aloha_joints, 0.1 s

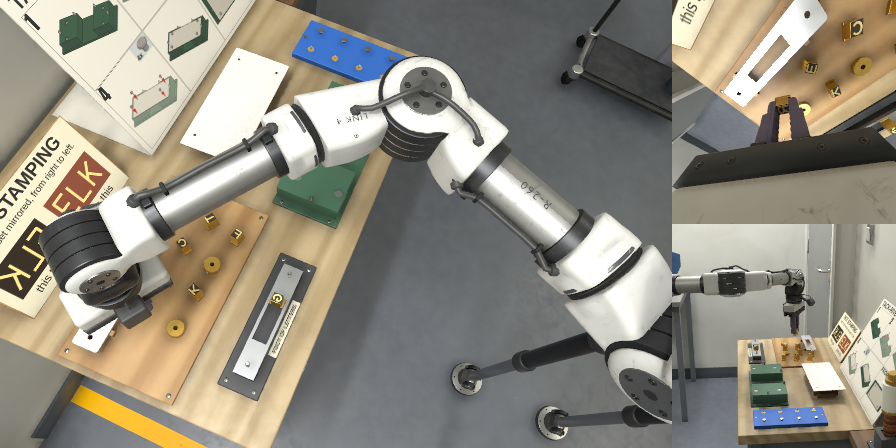R joints 26 97 -98 82 96 -81 -95, 818 156 73, 4 1 -100, -49 -87 -3, 15. Torso joints 619. Base. Camera 566 232 771, 8 -41 -91, -91 -40 10
[0.445, 1.685, -1.711, 1.432, 1.680, -1.416, -1.654, 0.14, 0.619, 0.000, 0.000, 0.000]

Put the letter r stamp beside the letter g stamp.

[0.553, 1.728, -1.675, 1.628, 1.602, -1.336, -1.452, 0.00, 0.619, 0.000, 0.000, 0.000]
